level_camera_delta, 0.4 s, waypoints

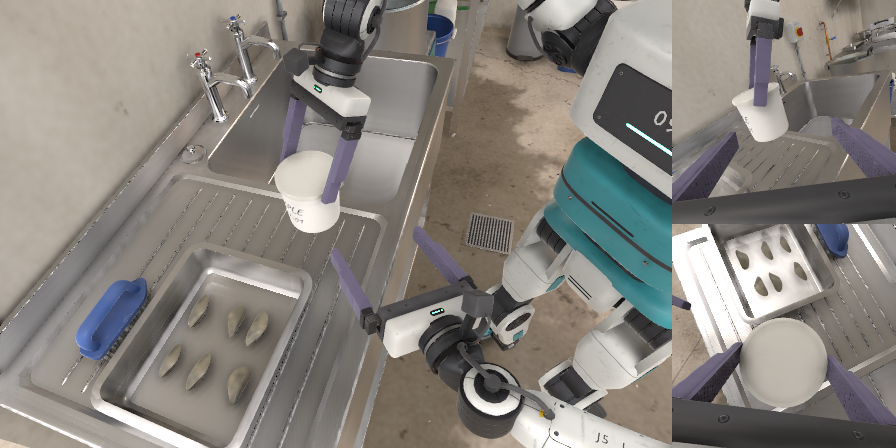R -89 500 497, -34 91 -26, -61 0 79, 112. L 22 526 361, -39 17 91, 92 17 36, 128. Camera 982, -7 79 61, 100 8 0

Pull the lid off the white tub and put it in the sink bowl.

R540499451500475499493 L477526495525497492500
